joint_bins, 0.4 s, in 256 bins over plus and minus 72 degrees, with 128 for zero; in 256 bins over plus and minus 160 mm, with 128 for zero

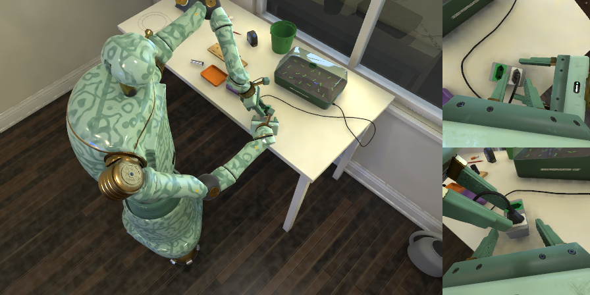R joints 54 -10 -50 58 -128 59 -66, 530 216 824, 8 85 -53, 99 -10 0, 79. L joints -57 134 41 122 -146 55 74, 519 232 866, 50 -6 -86, -10 -100 1, 34. Torso joints 267. Camera 425 -639 1949, -6 53 -84, 100 3 -5

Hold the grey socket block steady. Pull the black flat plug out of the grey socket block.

129 124 128 121 130 126 125 46 121 131 129 120 126 124 130 79 128
